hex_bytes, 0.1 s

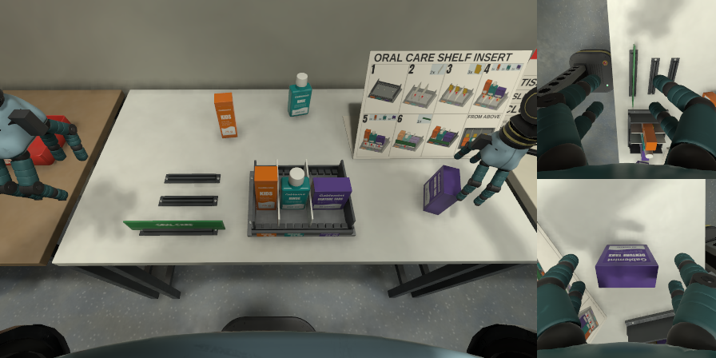R 479 505 334, 0 100 0, -33 0 -94, 108, tips 19 -62 131, 19 62 132, -19 62 132, -19 -62 131. L -331 328 224, 0 100 0, 1 0 100, 57, tips 19 37 131, 19 -37 131, -19 -37 131, -19 37 131. Base. Head 0 57. Camera 1483, 0 84 54, 100 0 0

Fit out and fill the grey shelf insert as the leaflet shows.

80080080080080080008F8008008008008008008008008008008008008008008008008008007D0800800800800800800800800800800800800800800800800800
